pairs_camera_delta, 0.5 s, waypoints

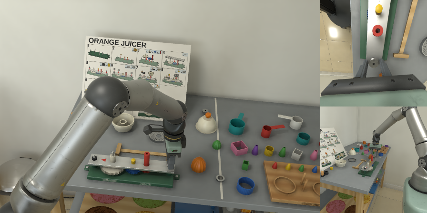R 37 198 1281, -6 81 59, -9 -59 80, 34. Base. Camera 990, 5 -81 -59

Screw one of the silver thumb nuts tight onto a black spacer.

position x=+0 y=+0 z=+0 rotation rx=+0.3 ry=+0.2 rz=-0.1 grip=-17
